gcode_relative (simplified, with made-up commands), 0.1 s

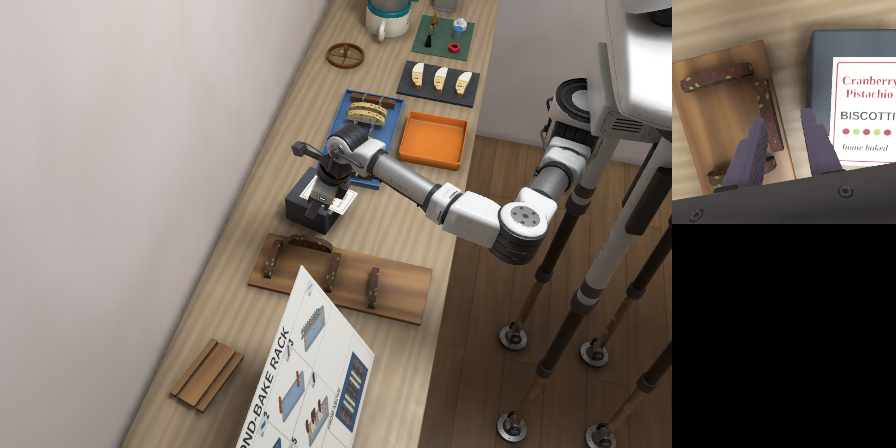R 769 180 983, 31 -4 -95, -9 -100 1, 31. Base. Camera 573 1127 2107, 10 -63 -77, -98 -18 2

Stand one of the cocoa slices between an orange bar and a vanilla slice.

G91 G1 X1.0 Y3.8 Z-16.7 A0.0 B0.3 C0.0 S30.5
